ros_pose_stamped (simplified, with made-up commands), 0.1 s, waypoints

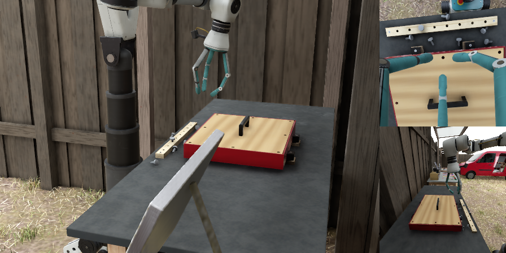R 424 -186 186, -23 0 -97, 53 84 -13, 40, tips 0 -26 200, 23 13 199, -23 13 200. Base. Camera 890 -1595 521, -33 90 -30, 94 35 0
pose: {position: {x: 0.4237, y: -0.1864, z: 0.1864}, orientation: {x: -0.284, y: -0.952, z: 0.034, w: 0.109}}
gripper: {position: 0.0397}
thumb: {thumb_x: 0.0000, thumb_y: -0.0263, thumb_z: 0.1997}
index: {index_x: 0.0226, index_y: 0.0131, index_z: 0.1991}
middle: {middle_x: -0.0228, middle_y: 0.0133, middle_z: 0.1997}
base: {forward: 0.0000, left: 0.0000, turn_left: 0.000}

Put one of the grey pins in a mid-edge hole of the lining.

pose: {position: {x: 0.4037, y: -0.1874, z: 0.1956}, orientation: {x: -0.240, y: -0.962, z: 0.035, w: 0.124}}
gripper: {position: 0.0396}
index: {index_x: 0.0226, index_y: 0.0134, index_z: 0.1988}
middle: {middle_x: -0.0228, middle_y: 0.0132, middle_z: 0.1998}
base: {forward: -0.0001, left: -0.0004, turn_left: 0.000}
